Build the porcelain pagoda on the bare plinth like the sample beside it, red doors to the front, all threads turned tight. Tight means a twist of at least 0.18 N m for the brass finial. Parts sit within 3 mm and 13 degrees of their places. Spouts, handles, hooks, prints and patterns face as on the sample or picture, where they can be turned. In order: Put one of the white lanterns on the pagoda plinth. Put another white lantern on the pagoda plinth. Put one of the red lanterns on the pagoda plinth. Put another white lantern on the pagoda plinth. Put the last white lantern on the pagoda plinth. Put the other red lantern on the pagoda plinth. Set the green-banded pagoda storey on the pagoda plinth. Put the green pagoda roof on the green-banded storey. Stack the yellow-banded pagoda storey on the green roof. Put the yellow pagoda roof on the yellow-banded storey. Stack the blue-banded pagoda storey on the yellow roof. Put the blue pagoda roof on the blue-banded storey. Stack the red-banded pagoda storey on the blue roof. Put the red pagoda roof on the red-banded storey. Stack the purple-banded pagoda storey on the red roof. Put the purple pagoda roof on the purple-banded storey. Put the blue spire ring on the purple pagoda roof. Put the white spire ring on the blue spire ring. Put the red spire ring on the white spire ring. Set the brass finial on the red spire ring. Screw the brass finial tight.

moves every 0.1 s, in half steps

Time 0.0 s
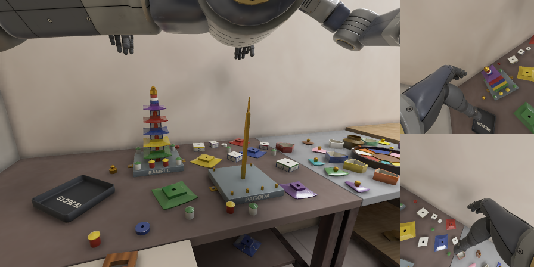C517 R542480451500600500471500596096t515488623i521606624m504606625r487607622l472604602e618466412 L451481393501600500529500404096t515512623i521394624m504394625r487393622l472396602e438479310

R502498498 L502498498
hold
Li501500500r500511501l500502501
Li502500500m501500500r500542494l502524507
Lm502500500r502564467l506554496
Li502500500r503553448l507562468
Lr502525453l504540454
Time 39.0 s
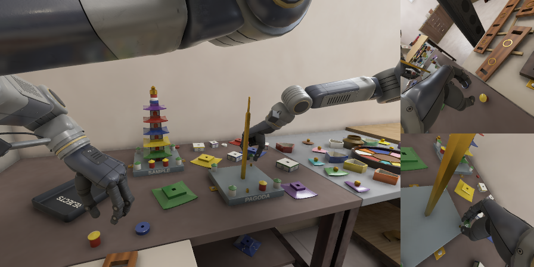C517 R547568408500600500421500562010t515533624i523556626m506561625r490543556l478542551e646505400 L452566330500600501401500514031t515476624i524430625m506430625r490459566l479461560e451495269

L470502485e496492504
Rt502521492 L487500493
hold
hold
hold
hold
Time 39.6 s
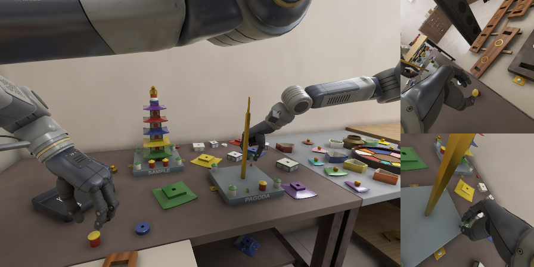C517 R547568408500600500421500562010t515533624i523556626m506561625r490543556l478542551e646505400 L448566328500600501401500514031t515476624i524430625m506430625r490459566l479461560e451494269

hold
L504498500
hold
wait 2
R502504498 L502510498
R502510498 L500524498
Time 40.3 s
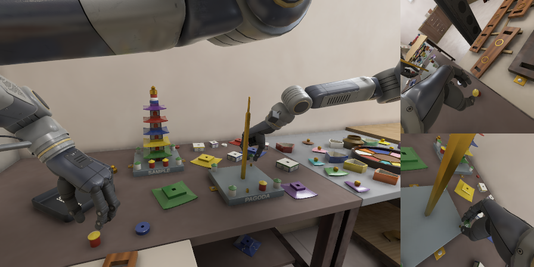C517 R547568408500600500421500562010t515533624i523556626m506561625r490543556l478542551e646505400 L448567328500600501401500514031t515476624i524430625m506430625r490459566l479461560e451494269

R502512498 L500538498
R502512498 L500544500t500497500i500503500m500504500
R502510498 L500538500t500496500i500504500m500505500
R502510500t501521492m500489495 L502526498t500496500
R502510500 L502512498t500496500i500504500m500505500e497500506
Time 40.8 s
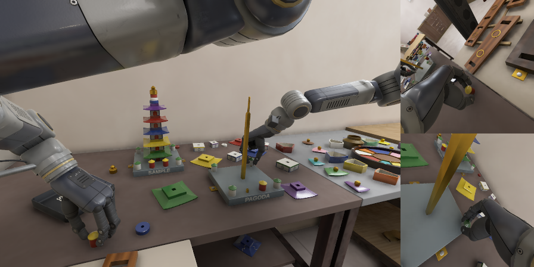C517 R547571408500600500421500562010t515533624i523556626m506561625r490543556l478542551e645507399 L448578328500600501401500514023t515473624i524434625m506435625r490459566l479461560e451500272

R502510498 L502502498t500497500i500504500m500505500
Lt500497500m500505500
Lt500497500i500504500m500505500
Lt500496500i500504500m500505500
Lt500501500i500504500m500500499
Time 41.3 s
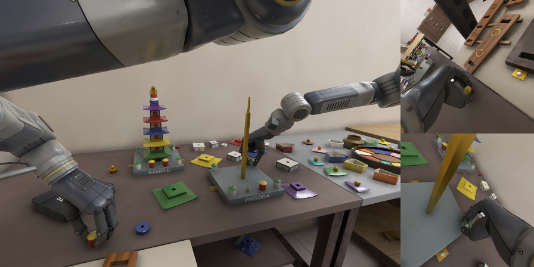C517 R546573408500600500421500562010t514533624i523556625m506561625r490543556l478542551e645508398 L448578328500600501401500514014t515469624i524439625m506440626r490459566l479461560e451499272

Li500504500m500499499
Lt500496499i499501500m500503499
Lt501487497i499503499m500507498r500500498l500499498
Lr500500497l501500497
Lt501488497l501499497
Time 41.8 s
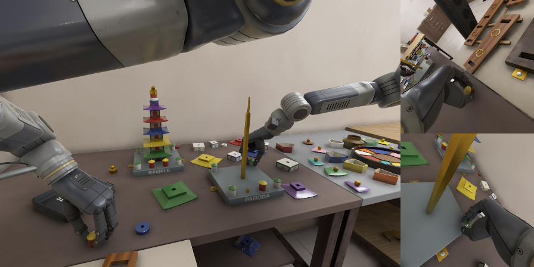C517 R546573408500600500421500562010t514533624i523556625m506561625r490543556l478542551e645508398 L448578328500600501401500514012t516468624i524441625m507441625r490459565l479461558e451499272

Lt501487496i499505498m499507497r500500497l501499497
Lt501485495i499506497m499509496r500500497
Li499506498l500500498
Lr500500497l500500498
Rt501516495i499493498m500492497 Ll500500498
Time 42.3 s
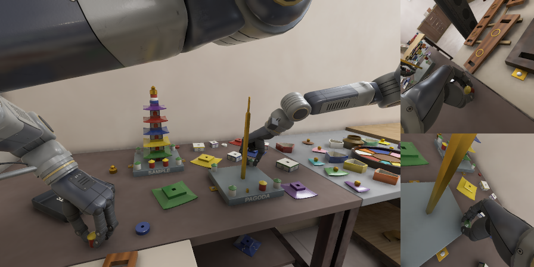C517 R546573408500600500421500562010t514533624i523556625m506561625r490543556l478542551e645508398 L448578328500600501401500514011t516467624i524441625m506441625r490460561l479460555e451499272

Rt500506498i500498499m500497499 L502486500
Rt500499500i500501500m500501500 L502472500t500486496r500499497l500499498
Rt500498500i499502500m500502500 L510454503500498500500
R502500498t500497500i500503500m500503500 L523444509500492500500
R502490498t500496500i500504500m500504500 L550456520500482500500e506486483
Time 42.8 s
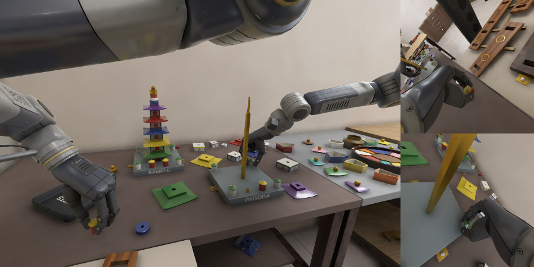C517 R546573408500600500421500562015t514531624i523558626m507563625r490543556l478542551e645508398 L449571329500600501401500513011t516468624i524441625m506441625r490459557l479459552e451496269

R502474498t501492500i500512500m500509500r500500503l501498504 L575472530500474500500r499499499l500499499
R504456498500498500500t501494500m500506500r500499504l500499503e502468514 L590482538500470500500
R506446501500494500500i500508500m500503500r500498507l501498506e506456515 L598484543500468498500t501485495
R512456503498490502500r500499504e517458506 L600486543500466498500t501484495i498507498m499510496r500499499
R517474506496484504500r499500504l500500503e528458499 L600486543502466500500t501482494i498508497m499511495e502502496
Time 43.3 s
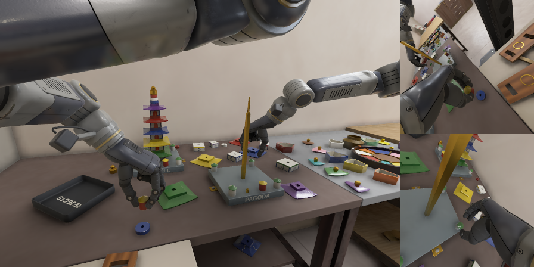C517 R548562408500600499419500558031t515524624i523570626m507570625r490541562l479539556e648500401 L473564340500600500401500483011t516468624i524441625m506442625r490458556l478458551e455499265

R525492507491476505500r500500502l500500502e535452496 L602486543502466500500t501480493i498509497e483472508
R533502508489468505500r500500502e533440496 L600486543502464498500m500511495e467448529
R535504510489466505500r500500502e526434499 L600488541500464498500e463456544
R535504512489468505500r500500502l501500501e516442498 L600492541500466500500e466488555
R535506514489468505500r500499501e515470494 L600496543502466500500
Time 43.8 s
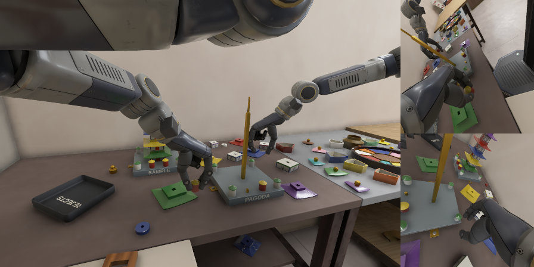C517 R556562411497599490406501534032t515523624i523570626m507570625r490541565l478539559e655484400 L501561352499600499412499452011t516467624i524441625m506442625r490457556l478458551e447491275

R533506514489466505500r500499501 L602500543502466498500e484556575
R531504511488466503500 L602506543502466498500e506600575
R533504508488464503500 L600510543502466500500e532634572
R533504508488464503500 L588516538502466500500
R531504509488464501500 L575520534502470500500
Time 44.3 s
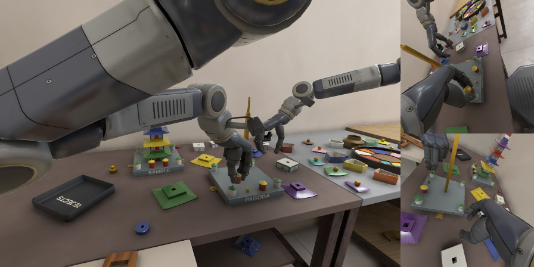C517 R564564414499598479400500505032t515523624i523570626m507570625r490540566l479539559e658493396 L526563364500600500429500429011t516467624i524441625m506442625r490457556l478458551e452518294

R529504509488464499500 L548522521502482500500
R531506509488466499500e472510517 L521522508502492500500
R531506509488466497500 L504514502
R529504509488466497500
R529504509489466495500
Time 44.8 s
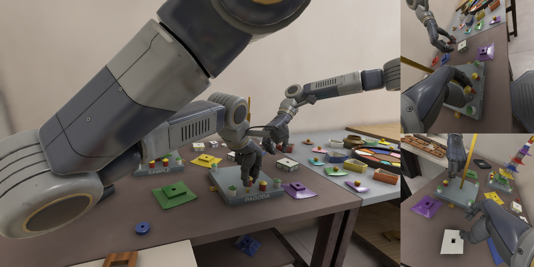C517 R574565417510594468405500469032t515523624i523570626m507570625r490540566l479539559e651496400 L534568368500600501438500421011t516467624i524441625m506442625r490457556l478458551e458528298

R531506509490466495500 L500500498
R527504509490470495500
R523504507492474495500e462494520
R516502504494480495500
R510500501496488498500
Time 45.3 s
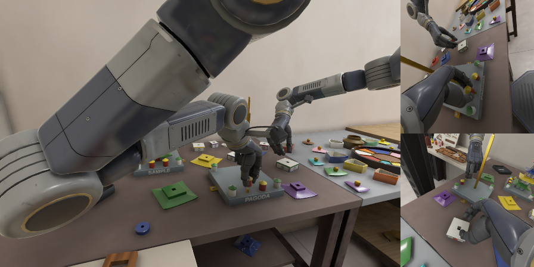C517 R581566420522591465415500447032t515523624i523570626m507570625r490540566l479539559e641496405 L534568368500600501438500421011t516467624i524441625m506442625r490457556l478458551e458528298

R506500499
Lt500480493m499512494
hold
hold
hold
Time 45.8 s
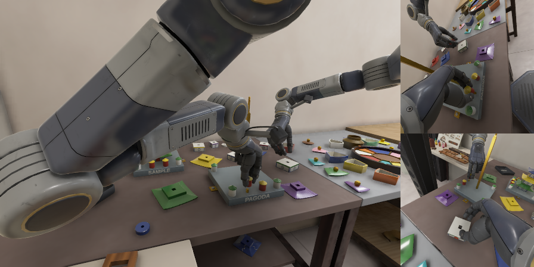C517 R582566420524591465417500444032t515523624i523570626m507570625r490540566l479539559e641496405 L534568368500600501438500421011t515467624i524441625m506442625r490457556l478458551e458528298

hold
L498500498
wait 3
Ri500501500m500499500
Rt500492502i499510502m499492496
Rt500479502i496522502m498481479
Rt500471500i494530499m499475460
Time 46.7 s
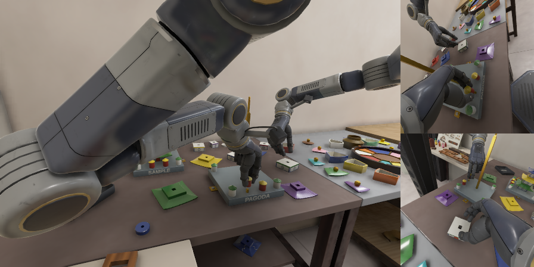C517 R582566420524591465417500444040t515515626i522580628m505561619r490540566l479539559e641496405 L534568368500600501438500421011t515467624i524441625m506442625r490457556l478458551e458528298

Rt500473497i493525496m501483458
Rt500483497m501495474
Rt500491498m501499490
Rm500500495
Rm500499496
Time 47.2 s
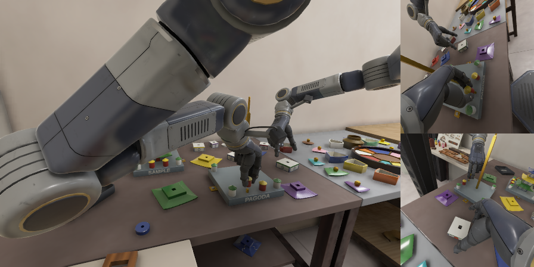C517 R582566420524591465417500444071t515488623i515605624m506544578r490540566l479539559e641496405 L534568368500600501438500421011t515467624i524441625m506442625r490457556l478458551e458528298

R500506498t500509501i499492501 L500502496
R503516494t500516501i499489501 L502506496498500500500
R505530490t500515501i500488501 L502510498
R507542489t500504501i500496501 L502512498
R507542489t501509501i501488501m500500498r500500498l500500499 L502512498
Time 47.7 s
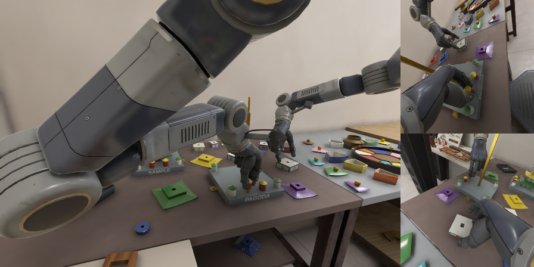C517 R583573418524590465417500444050t515503624i515593625m506544575r490540566l479539559e640500404 L534570368500600500438500421011t515467624i524441625m506442625r490457556l478458551e458528298

R505534489t500506500i500495500m500500499r500501500l500500501e496512498 L500510498
R505520492502500498500t500502499i500499499r500501500 L500510498
R502508496t500501499i500499499m500500501r500500501l500500501 L500510498
Rt500503500i500496500 L500508498
hold
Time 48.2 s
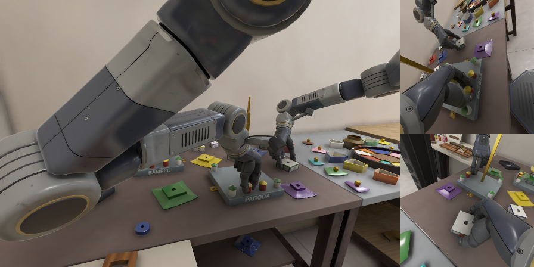C517 R584578417524591465417501444042t515508624i515586625m506543574r490540566l479539560e640502404 L534573368500600500438500421011t515467624i524441625m506442625r490457556l478458551e458528297

R500498498t500505500i500495500
Rt500504500i500496500
Ri500495500 Lt500481493i499508497m499513493
Rt500499500i500499500
Rt501508499i501491499m500500499r500500498l500500499
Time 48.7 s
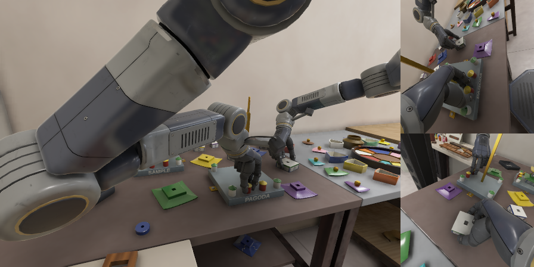C517 R583578417524591465417501444037t515511625i515582626m506544574r490540566l479539560e640502404 L534573368500600500438500421010t515467624i524442625m505442625r490457556l478458551e458528297

Rt501517498i502483498m500500497r500500497l501500497
Rt501522497i502479497
Rm500500497r500500497
Rt501523496i501477496m500500497r500500497l501500498
Rm500500497l500500498
Rm500500497r500500497l500500498
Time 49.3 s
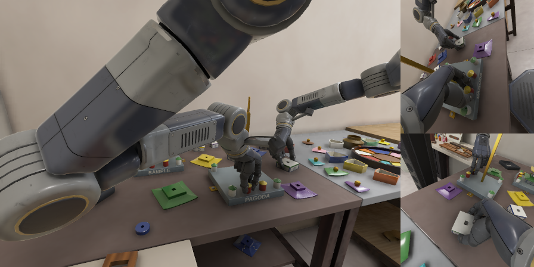C517 R584578417524591465417501444034t515513624i514580625m506544569r490540561l479539556e640502404 L534573368500600500438500421010t515467624i524442625m505442625r490457556l478458551e458528297

Rm500500497r500500497l500500498
hold
Rm500500497r500501497l500501498e498510496
Re499528490
Rm500500497l500501498e500538484
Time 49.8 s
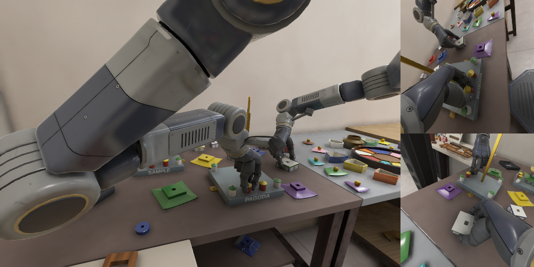C517 R583578417524591465417500444034t515513624i514580625m506544565r490540558l479540553e640504403 L534573368500600500438500421010t515467624i524442625m505442625r490457556l478458551e458528297

Re498542482
Ri503477496m500501498r499501499l500501499e496540481
Re492538483 Lt500482494
R500492498e495526487 Lt500491498i499503499m501506498
R500480498r500502499l500501499 L500500498500498500500t500501500i500499500m500499500
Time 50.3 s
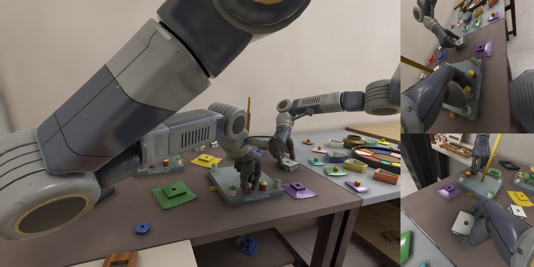C517 R584578417524591465417500444034t515513624i514580625m506545563r490542556l478541551e640514398 L534573368500600500438500421010t515468624i524442625m505442625r490457556l478458551e458528297

R498460498 Lt500501500i500498500m500498500
R496440496500504500500 Lt500502500i500497500m499497500
R491436493500512500500 L500492498t500503500i500496500m499497500
R485444488500520500500 L500480498t500508500i500491500m500490500r500501502l500501502
R479452486500528500500e528496487 L498464498t500506500m501491500r500501504
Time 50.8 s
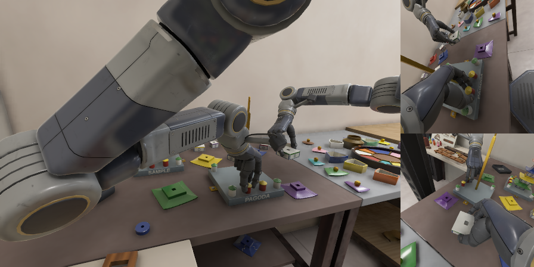C517 R581564416521591464413501451034t515513624i514580625m506545562r490543556l478542551e645512396 L534571368500600500439500421020t514472624i524436625m504437625r490458556l478458551e458528297

R476452483500534502500e532496483 L492448499500502498500r500503505l501502506
R476450481500536502500 L476452501496506496500m501498500r500501506l500501503
R474450481500536500500 L451472505493510493500l501503504e465454490
R474450481500536500500 L425492508489512489500m501500500r500500504l501501503e469452466
R474450481500536500500 L406506512486516484500l501501503e478458461
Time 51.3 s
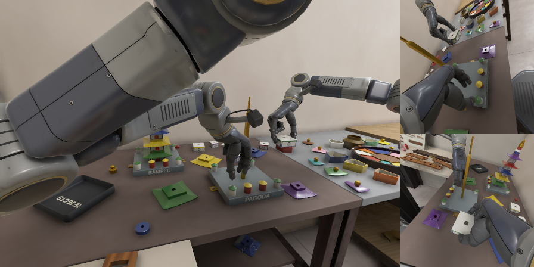C517 R574551411508591459402500483034t515513624i514580625m506545562r490543556l478542551e654512391 L524562369505600494434499425031t514476624i524431625m506430625r490460564l479461557e452520295

R474450479500536500500 L398510513482518482500r500500502e480462480
R474450481498534502500 L396510515482520482500t501500500l500500501e482470502
R476450481498534502500 L398510515482520484500r500500501
R476450481500536500500 L400508513482520484500
R474450479500536500500 L406508512483518486500
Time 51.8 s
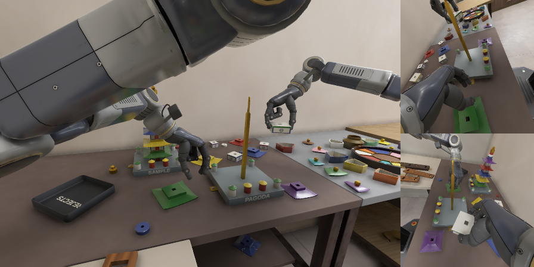C517 R566537406493591459401500516034t515513624i514580625m506545562r490543556l478542551e660511387 L496565372519595476421500439031t515477624i524431625m506430625r490460566l479461559e448512296

R474450479500536500500 L416508511485516488500
R476450479500536500500e514476502 L435508507487514493500
R476450481500536500500t500523496i503477496e511470507 L459504506490508497500
R476450479500536502500e503468512 L480502502496504500500
R474450479500536502500
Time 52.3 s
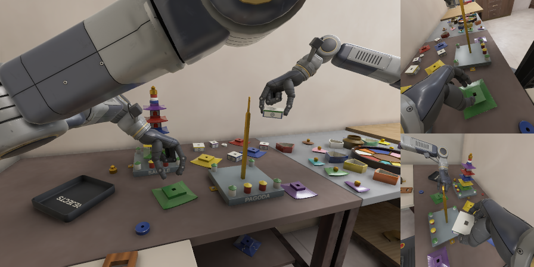C517 R558524401480591464413500549034t514513624i515580625m506545562r490543556l478542551e663504388 L480566374522591464415500447031t515477624i524431625m506430625r490460566l479461559e446510305

R474450479500536500500 L500500498500500500500
R474452479498536500500
R470456477498536500500
R469458474500536500500
R467462474500536500500
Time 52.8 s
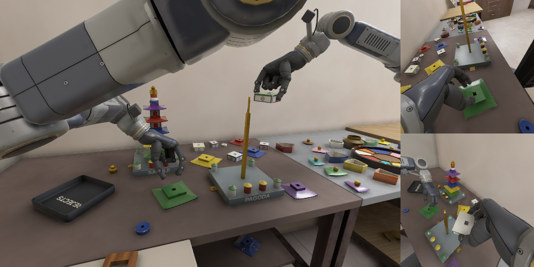C517 R550511396469591473434500575034t513513624i515580625m506545562r490543556l478542551e658492397 L480566374522591464415500447031t515477624i524431625m506430625r490460566l479461559e446510305

R465468472498536502500
R461472470498536502500t503522496e424432548
R457476467500536500500
R459484471500532500500
R466492476500526502500
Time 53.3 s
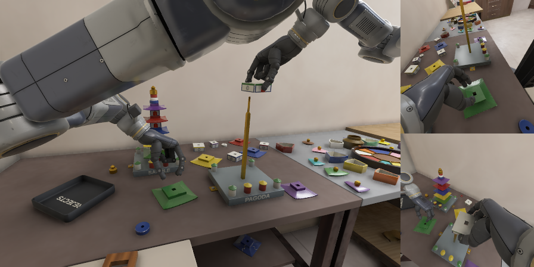C517 R538505388462591484462500592034t514513624i515580625m506545562r490543556l478542551e635475410 L480566374522591464415500447031t515477624i524431625m506430625r490460566l479461559e446510305

R480500484500520502500
R491508489
R499510494500504500500
hold
hold
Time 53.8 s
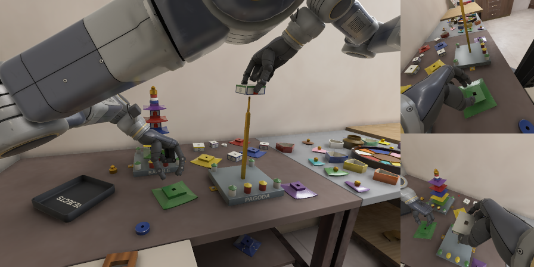C517 R535506386460591488471500596034t514513624i515580625m506545562r490543556l478542551e626472412 L480566374522591464415500447031t515477624i524431625m506430625r490460566l479461559e446510305

hold
Lt500501500i499497501m500501500
L502498498t500509502i498488503m499510494
Lt499522502i495475502m499524475
Lt500531499i494473499m499524460
Lt500527497i493476496m501513460
Lm501504476
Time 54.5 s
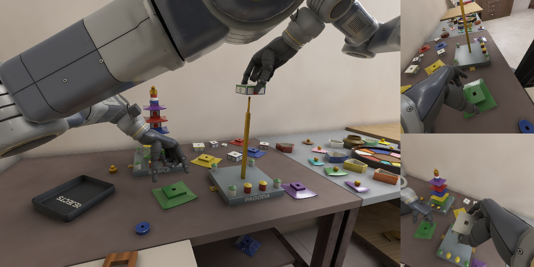C517 R535506386460591488471500596034t514513624i515580625m506545562r490543556l478542551e626472412 L480566374522591464415500447061t515505625i518401626m506456587r490460566l479461559e446510305

Rt503523496 Lm501502491
Lm500501495
Lt500498501m500500496
R504502500500502500500 L502506496t500487501i499509501
R504510502 L505516494t500484501i499511501
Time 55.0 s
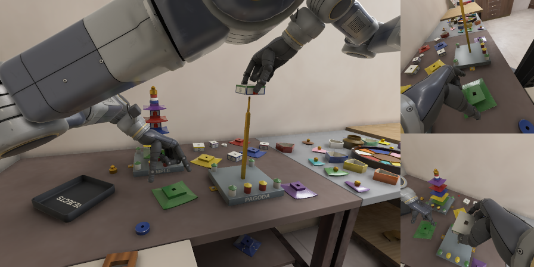C517 R535507386460591488471500596034t515513624i515580625m506545562r490543556l478542551e626472412 L480567374522591464415500447068t515510624i515397624m506457574r490460566l479461559e446510305

R504520500500502500500 L509530493t500487501i500512501
R502528498e504510498 L509542489t500496500e504516498
R502536498e508514501 L509540489t500505499i500506500
R502542498e504522500 L507530491t500506498i500506500
R502546498e504526498 L505518492t500499499i500505500e504506502
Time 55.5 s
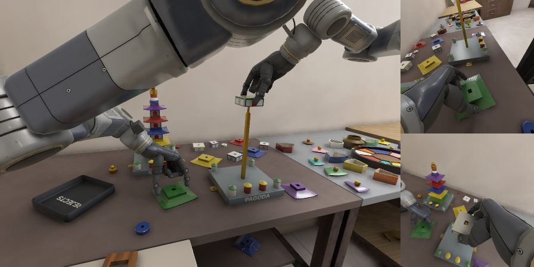C517 R535516387460591488472500596034t515513624i515580625m506545562r490543556l478542551e627476412 L482576372523591464415500447052t515501625i515411625m506457574r490460566l479461559e448514304

R502550498e504528498 L502508496i500506500e504506502
R504560498e504536496 L502500498i500506500
R504578500e505542494 Lt500495500i500505500
R502590500e507546495 Lt500494500i500505500
R502596500e505550492 Li500505500
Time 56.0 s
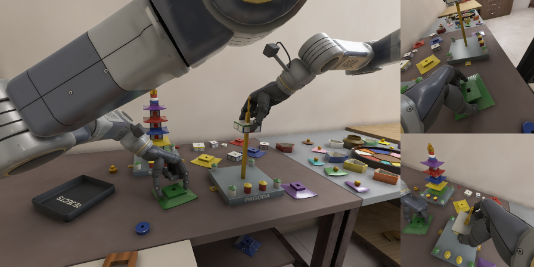C517 R535533387460591488472500596034t516513624i515580625m506545562r490543556l478542551e628487411 L482577371523591464415500447044t515496624i515417625m506457574r490460566l479461559e448515304

R502598500e505552490 Lt500495500i500505500
R502598498e504556486 Lt500495500i500505500
R502594498e502552486 Li500505500
R502588500e502546486 Lt500496500i500505500
R502574500e502538486 Lt500496500i500505500
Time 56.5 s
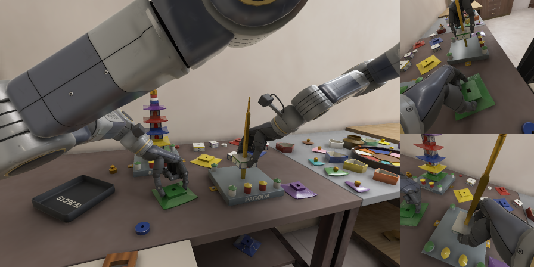C517 R535562387460591488472500596034t516513624i515580625m506545562r490543556l478542551e628502407 L482577371523591464415501447035t515488624i515420625m506457574r490460566l479461559e448515304

R502554498e499526490 Lt500496500i500501500
R502536498e499516494 Lt500496500
R502526498 Lt500499500i500502500
R502514500 Lt501491499i501511499m500500498r500500499l500499499
Lt501483498i502519497m500500497r500500497l501499498
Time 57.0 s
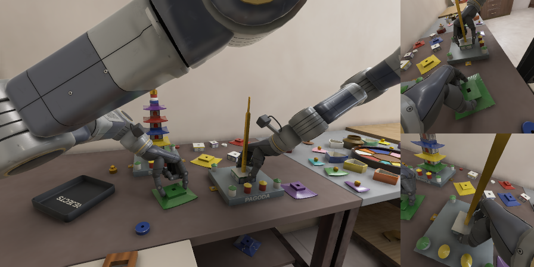C517 R535573387459591488472500596034t516513624i515580625m506545562r490543556l478542551e628507405 L482577371523591464415500447033t515486624i515419625m506457574r490460566l479461559e448515304

R502500498 Lt501478497i502524496m500500497l501500497
Lm500500497r500500497l501500497
Rt500522497i502479497 Lt501478496i502524496m500500497r500500497
Rt500511499i501490499 L502494498i502524495m500500497r500500497l500500498
Rt500499500i499500500 L500482498t501478495m500500497r500500497l500500498
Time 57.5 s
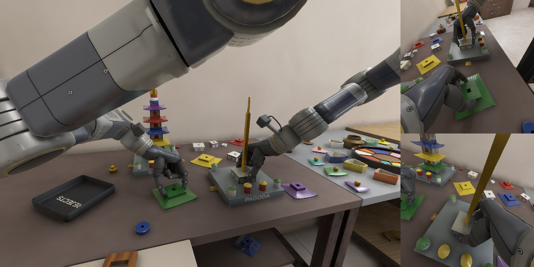C517 R535573387460591488472500596035t516513624i515580625m506545562r490543556l478542551e628507405 L482577371522591464415500447031t515485625i515422626m506456569r490460561l479461555e448515304

Rt500498500i500501500 L504458498500502500500
Rt500497500i500503500 L510434501m500500497r500499497l500499498
R504494498t500497500i500504500 L523414507500502500500e483466506
R506484501t500492500i500508500m500499503r500498502l500498502 L539406510500506500500t502477496m500500497l500499498e480460518
R516466504t499494500i500506500m500499506r500499504l500499503 L549404511500508500500r499499498e483462528
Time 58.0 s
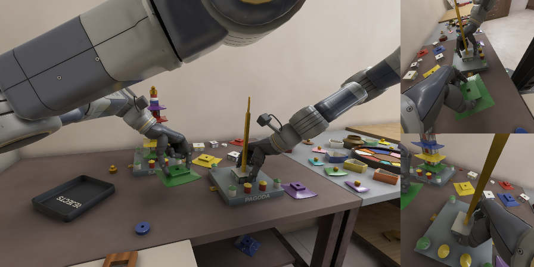C517 R536571387460591488472500596042t516508624i515586625m506544563r490543556l478542551e629506406 L486559373521591464414500450031t515485624i514422625m506456565r490459558l479460552e444507305

R529452507t499496500m500500507r500498507l501498506 L553404512500508500500e486464535
R551450516m500500506l501498504 L553404512500508500500m500499499l500499499e487462541
R572458526m500500506r500500504l500500502 L553404512500508500500e489462545
R585466535r500500502l501499503 L555404514500508498500m500499499r500498499e492460551
R588472544t500501500m500500503r500500502 L555404514498508498500e494454554
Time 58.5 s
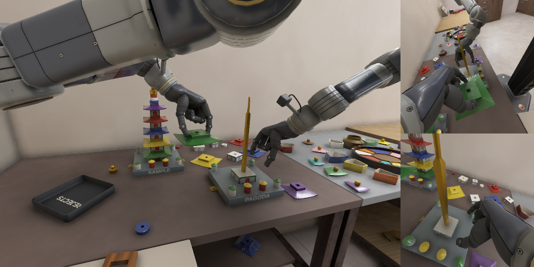C517 R548561392460591489472500596048t515504624i515589625m506544572r490541563l478540556e647491404 L499535376518591462410500456031t515485624i514422625m506455563r490458556l478459551e441497316

R587476548500498500500 L553406512498508500500e499450560
R585476552r500500502l500500502 L551406512500508500500e504452559
R577478549r500499501 L555408514500508498500e508452559
R570480542r500499501 L559412516500508498500e515452566
R553484532 L567426517500508500500e522456571
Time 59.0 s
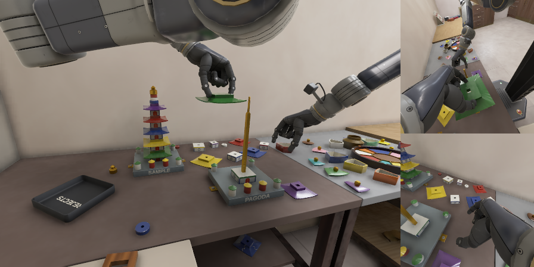C517 R571554406460591488472500596047t515504624i515589625m506544574r490541566l479539560e668467389 L514509380515591461407500463031t515485624i514422625m506455563r490457556l478458551e442483332

R534490522 L574446518500508500500e528464572
R517496510 L574476520500508498500e531478566
R506498503 L570506518500506498500e530492558
L551520512500504500500e526506541
L528524505e512512519
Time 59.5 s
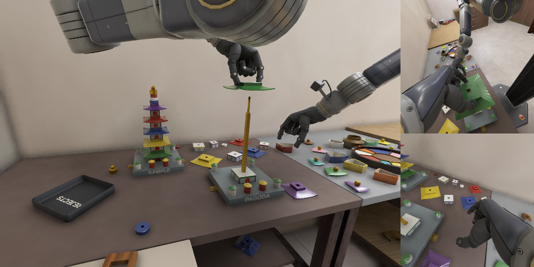C517 R578552410460591488472500596047t515504624i515589625m506544574r490540566l479539560e670462385 L534503386512590459404500471031t515485624i514422625m506455563r490457556l478458551e450478349

L510518499
hold
L498498498
hold
hold
Rt500499500i500501500
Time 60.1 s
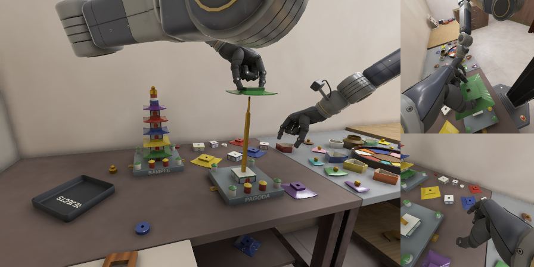C517 R578552410460591488472500596047t515504624i515589625m506544574r490540566l479539560e670462385 L535505387512591459404500471031t515485624i514422625m506455563r490457556l478458551e450479349

Rt500495500i500506500
Rt500490500i500511500
Rt500486499i500514499
Rt500488498i500510498
hold
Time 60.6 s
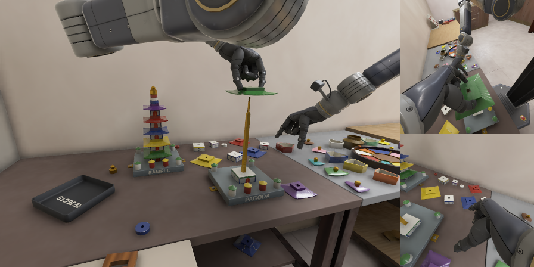C517 R577552410460591488472500596068t515490623i515603625m506544574r490540566l479539560e670462385 L535505387512591459404500471031t515485624i514422625m506455563r490457556l478458551e450479349

Rt500497499
hold
hold
Lt500477495
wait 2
L500504498
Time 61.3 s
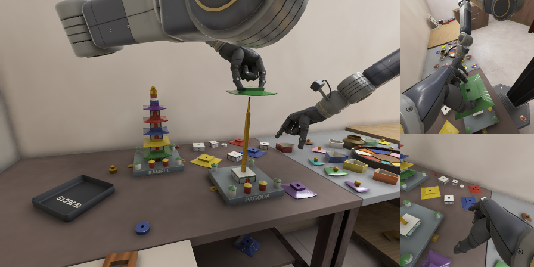C517 R577552410460591488472500596070t515488623i515602625m506544574r490540566l479539560e670462385 L535505387512591459404500471031t513485624i514422625m506455563r490457556l478458551e450479349

L500514498502502500500t503477496
L500526496
L500534496
L498540498
L498546498e500522496
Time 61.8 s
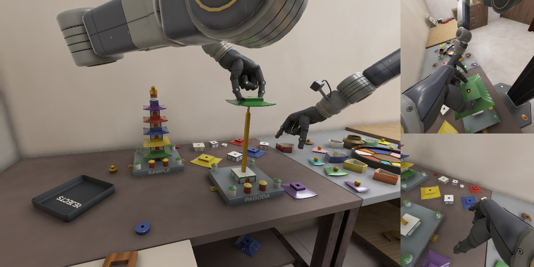C517 R577552410460591488472500596070t515488623i515602625m506544574r490540566l479539560e670462385 L535513386512591460404500471031t514485624i514422625m506455563r490457556l478458551e450484349

L500552498e499522494
L500558498e501530494
L498574498e503540492
R500498498 L498590498e505546490
L500598500e507550491
